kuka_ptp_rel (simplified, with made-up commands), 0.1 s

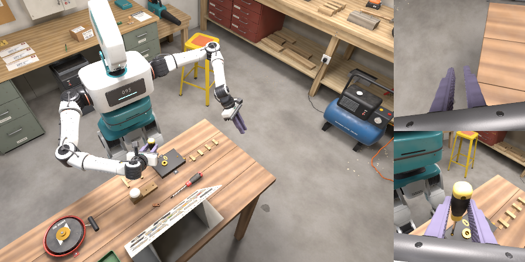R joints 85 25 -81 68 -38 97 -90, 410 -21 1065, -63 57 -53, 67 75 2, 33. L joints 118 77 -124 110 -118 65 66, 530 467 982, 52 25 -82, 43 -90 0, 18. Torso joints 377. Base. Camera 1171 -279 2103, -53 36 -77, 56 83 0

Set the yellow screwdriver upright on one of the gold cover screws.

R: GRIP(21.5)
